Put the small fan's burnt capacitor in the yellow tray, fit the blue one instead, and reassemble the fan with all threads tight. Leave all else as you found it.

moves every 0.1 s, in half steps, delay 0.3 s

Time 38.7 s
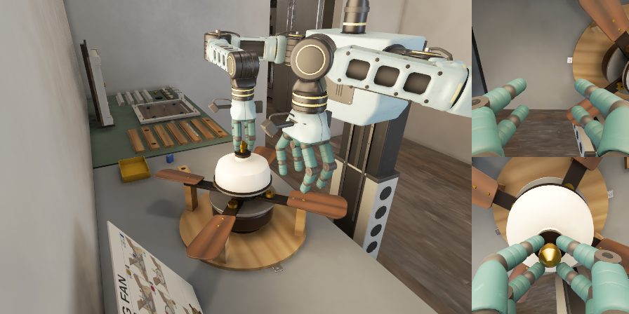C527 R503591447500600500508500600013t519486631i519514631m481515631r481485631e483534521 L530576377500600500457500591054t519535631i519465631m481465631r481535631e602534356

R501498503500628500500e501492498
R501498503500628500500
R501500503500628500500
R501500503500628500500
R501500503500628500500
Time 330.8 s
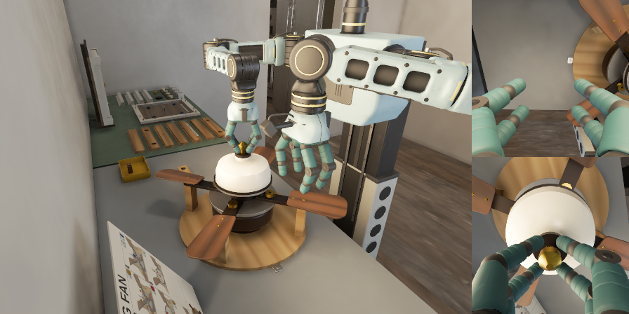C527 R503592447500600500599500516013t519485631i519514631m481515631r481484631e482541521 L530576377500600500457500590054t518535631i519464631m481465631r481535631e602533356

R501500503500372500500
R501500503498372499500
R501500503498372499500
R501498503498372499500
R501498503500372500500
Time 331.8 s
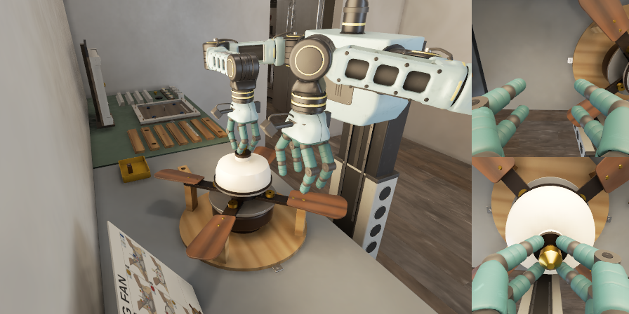C527 R502592447500600501441500581013t519485631i519514631m481515631r481485631e482541520 L530576377500600500457500590054t518535631i519464631m481465631r481535631e602533356

R501498503498372499500
R501498503500372500500
R501498503500372500500
R501498503500372500500
R501500503498372499500
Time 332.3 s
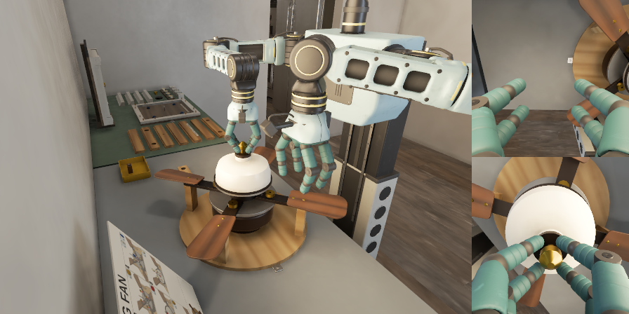C527 R502592447500600500400500493013t519485631i519514631m481515631r481485631e482539521 L530576377500600500457500590054t518535631i519464631m481465631r481535631e602532356

R501500503498372499500
R501500503500372500500
R501498503500380500500
R501500503500418500500
R501500503500460500500
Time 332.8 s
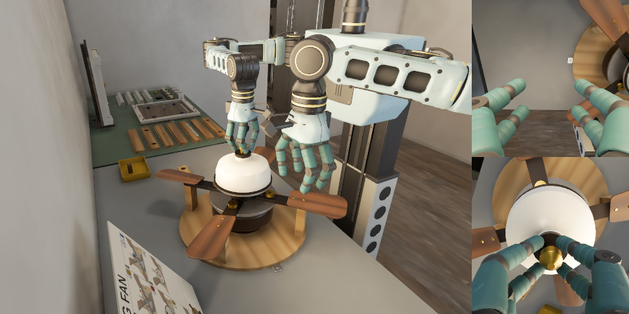C527 R503592447500600500453500412013t519485631i519514631m481515631r481485631e482540521 L530576377500600500457500590054t518535631i519464631m481465631r481535631e602532356

hold
hold
R501498503
Rt500505500i500496500m500495500r500505500
hold
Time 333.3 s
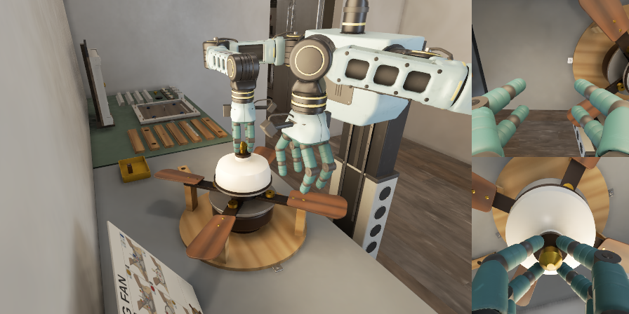C527 R502592447500600500509500400013t519485631i519514631m481515631r481485631e482540521 L530576377500600500457500590054t518535631i519464631m481465631r481535631e602532356

Rt500505500i500496500m500495500r500505500
Rt500505500i500496500m500494500r500506500
Rt500505500i500496500m500494500r500505500
Rt500505500i500496500m500494500r500506500
R503500503500506500500i500495500r500500499
R503498503500544500500t499505498i500493498m500492497r500508497
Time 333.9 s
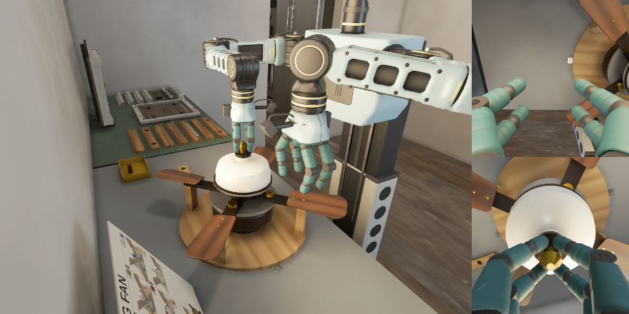C527 R502592447500600500508500400003t519491631i519510631m481510631r481490631e482540521 L530576377500600500457500590054t518535631i519464631m481465631r481535631e602532356

R501498503500588500500t499513493i500481490m500480489r500520489
R501498503500618500500t499520488i500472482m500470480r500530481
R501498503499626502500t500521487i500470480m500468478r500531479
R503498503499628502500
R501498503500628500500
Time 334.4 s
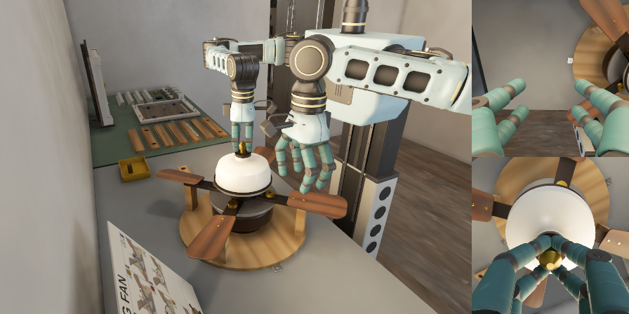C527 R502592447500600500484501401000t519495631i519507631m481506632r481494631e482540521 L530576377500600500457500590054t518535631i519464631m481465631r481535631e602532356

R501498503498628499500
R501498503500628500500
R501498503499628502500e499492502
R501498503500628500500
R501496503500628500500
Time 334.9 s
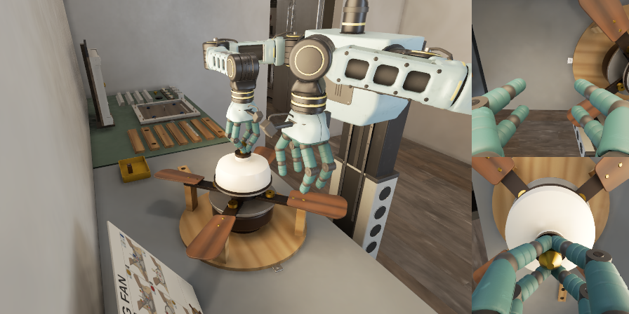C527 R502592447500600500408501461000t519496630i519506631m481505631r481495631e482540521 L530576377500600500457500590054t518535631i519464631m481465631r481535631e602532356

R501496503500628500500
R501498503500628500500
R501498503499628502500
R501498503499628502500
R501496503500628500500
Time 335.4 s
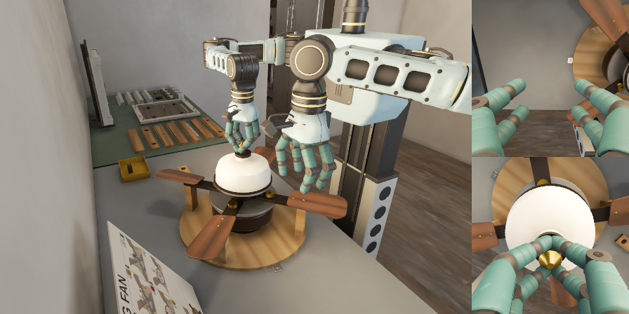C527 R502592447500600500419500558000t519496630i519506631m481505631r481495631e482540521 L530576377500600500457500590054t518535631i519464631m481465631r481535631e602532356

R501496503500628500500
R501498503500628500500
R501498503500628500500
R501496503500628500500
R501496503500628500500
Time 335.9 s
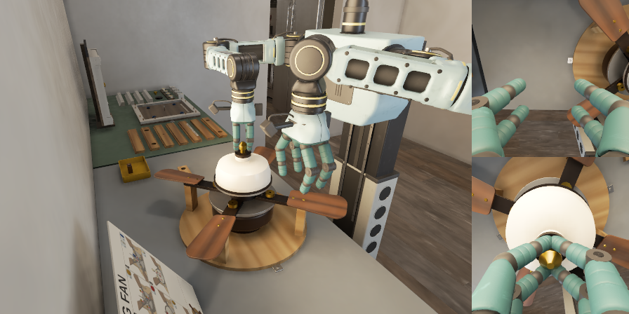C527 R502592447500600500516500599000t519496630i519506631m481505631r481495631e482540521 L530576377500600500457500590054t518535631i519464631m481465631r481535631e602532356

R503496503500628500500
R503496503500628500500
R503496503500628500500e500496500
R501498503500628500500
R501498503500628500500
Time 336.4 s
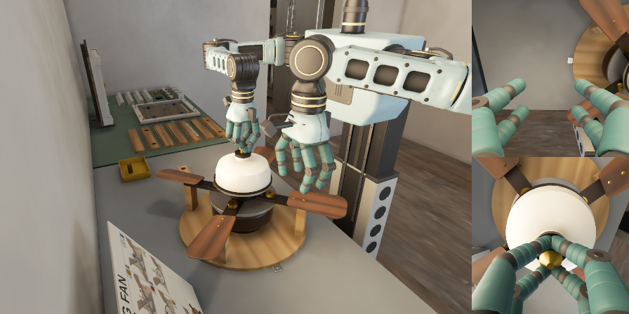C527 R502592447500600500588500547000t519496630i519506631m481505631r481496631e482541521 L530576377500600500457500590054t518535631i519464631m481465631r481535631e602532356

R501500503500628500500r500529480
R501500503500622500500t499515492i500478487m500476485r500522487
R500500504500584500500t499516491i500476485m500474483r500524485
Rt499515492i500478487m500475485r500523486
Rt499514493i500479488m500476486r500521488
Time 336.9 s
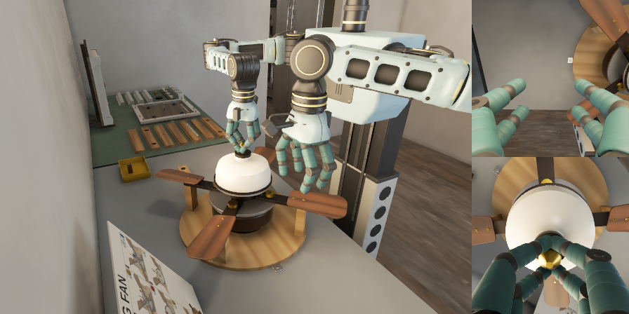C527 R503592447500600500581500442000t519496630i519506631m481506631r481496630e482541520 L530576377500600500457500590054t518535631i519464631m481465631r481535631e602532356

Rt499516491i500476485m500473483r500524485
Rt500518490i500474483m500470481r500526483
Rt500519489i500473482m500470480r500527482
Rt500512493i500480488m500478486r500519488
Rt499500498i500496496m500494495r500503496
Rt499491500i500507500m500507499r500491500
R501498503500494500500t499490501i500509501m500508500r500489501
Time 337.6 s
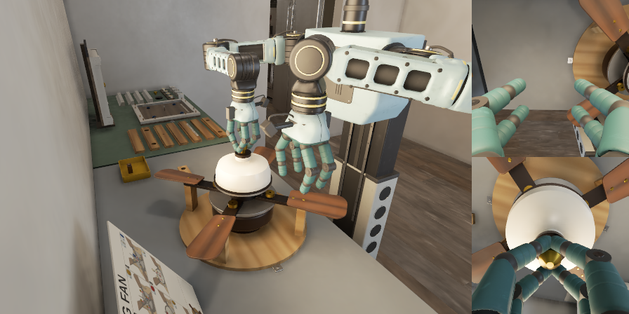C527 R502592447500600500563500423000t519496630i519506631m481506632r481496630e482541521 L530576377500600500457500590054t518535631i519464631m481465631r481535631e602532356

R500498504500456500500r500490502
R501498503500412500500t500495501r500492502
R501500503500382500500t500499500r500497500
R501500503500372500500
R501500503500368500500r500501500
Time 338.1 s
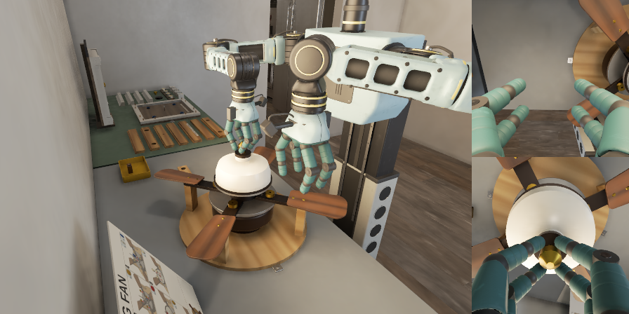C527 R502592447500600500580500441012t518485631i519514631m481514631r481486631e482541521 L530576377500600500457500591054t518535631i519464631m481465631r481535631e602532356

R503498503500368500500
R503498503500368500500
R503498503500370500500
R501500503500370500500
R501500503500370500500
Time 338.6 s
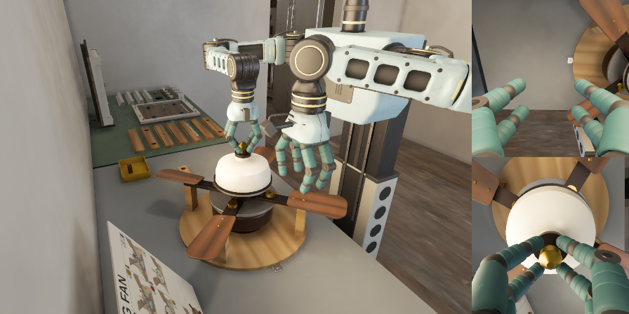C527 R502592447500600500596500529013t518485631i519515631m481514631r481485631e482541521 L530576377500600500457500590054t518535631i519464631m481465631r481535631e602532356

R501500503500368500500
R501498503500368500500
R501498503498370499500
R500498504498378499500
R500500504500416500500
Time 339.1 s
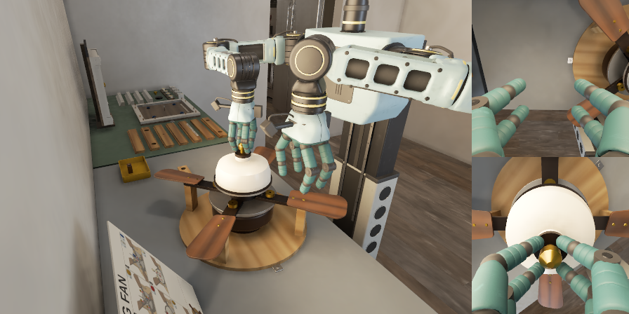C527 R503592447500600501523499597013t518485631i519515631m481514631r481485631e482540520 L530576377500600500457500590054t518535631i519464631m481465631r481535631e602532356

R501500503500458500500
hold
R501498503
hold
Rt500505500i500495500m500495500r500506500
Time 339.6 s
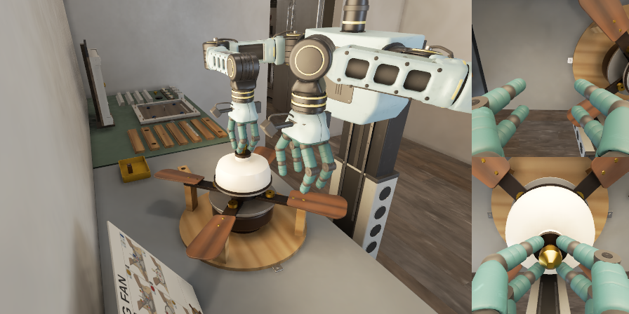C527 R502592447500600501456500590013t518485631i519515631m481514631r481485631e482540520 L530576377500600500457500590054t518535631i519464631m481465631r481535631e602532356

hold
Ri500495500m500495500r500506500
Rt500505500i500495500m500495500r500506500
Rt500505500i500495500m500495500r500506500
Rt500505500i500494500m500495500
R501500503499508502500t500504498i500493497m500493497r500508497
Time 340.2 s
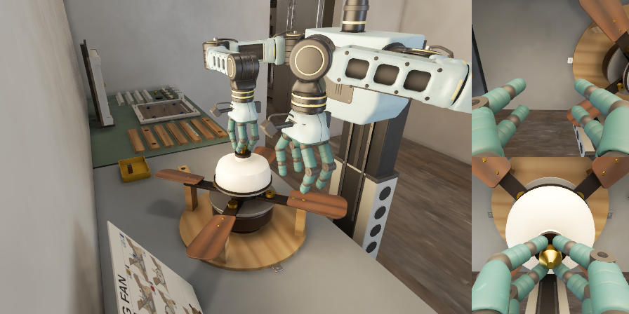C527 R502592447500600500456500590004t518490631i519510631m481510631r481491631e482540521 L530576377500600500457500590054t518535631i519464631m481465631r481535631e602532356

R500500504499546502500t500512494i500480490m500480490r500520489
R500500504500590500500t500520489i500470481m500470481r500530480
R500500504498618499500t500521488i500469479m500468479r500532478e500498500
R501500503498628499500m500469479r500530479
R501498503500632500500
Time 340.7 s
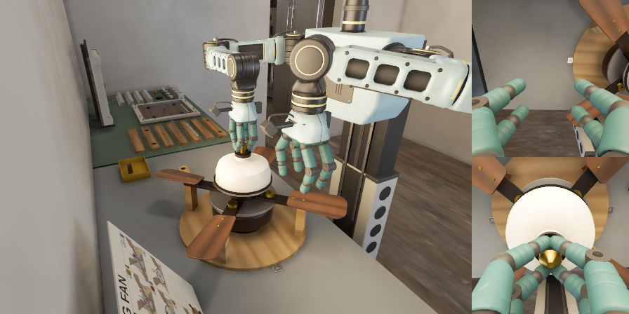C527 R502592447500600500481500598000t519494630i519505631m481506631r481496631e482540521 L530576377500600500457500590054t518535631i519464631m481465631r481535631e602532356

R501498503500632500500
R501500503500632500500
R501500503500632500500
R501500503500632500500
R501500503500632500500
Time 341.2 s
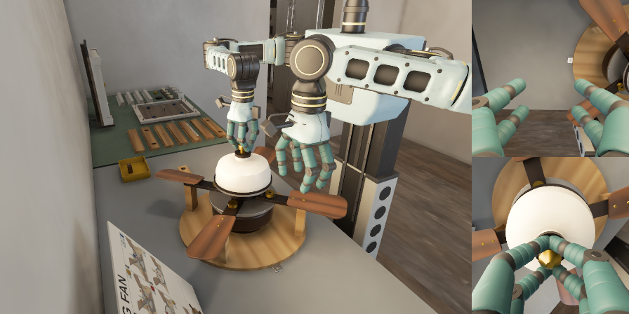C527 R502592447500600500574500567000t519494630i519504631m481506631r481497631e482540521 L530576377500600500457500590054t518535631i519464631m481465631r481535631e602532356

R500500504500632500500
R500500504500632500500e499494502
R500500504500632500500
R500500504498624499500
R500500504498586499500
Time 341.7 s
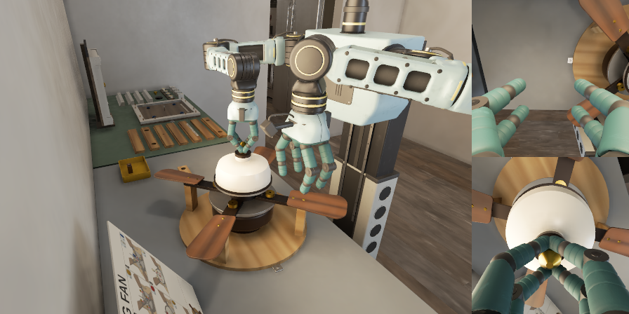C527 R502592447500600500595500470000t519494630i519504631m481506631r481497631e482541521 L530576377500600500457500590054t518535631i519464631m481465631r481535631e602532356

hold
hold
hold
hold
Rt500516491i500476484m500473483r500524484
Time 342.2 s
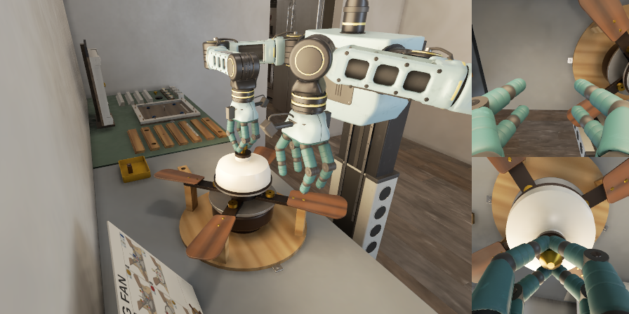C527 R502592447500600500563500422000t519494630i519504631m481506631r481497631e482540521 L530576377500600500457500591054t518535631i519464631m481465631r481535631e602532356

Rt500500498i500496495m500493494r500504495
Rt500480500i500520500m500517499r500480500
Rt500474501i500529501m500526500r500470501
Ri500531501m500525501r500470501
R502494501i500520500r500481500
R501472503i500508500r500493500
R498448508500498500500i500501500
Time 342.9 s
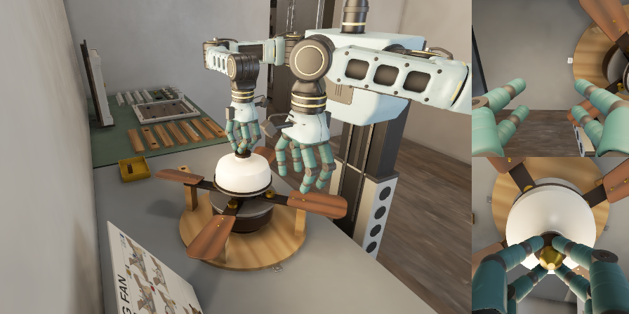C527 R502592447500600500563500422031t519475631i519521631m481522631r481479631e482540521 L530576377500600500457500591054t518535631i519464631m481465631r481535631e602532356

R485432537500480500500
R471434568500458500500
R456454601500438500500
R448474619502426501500
R444488626503420499500
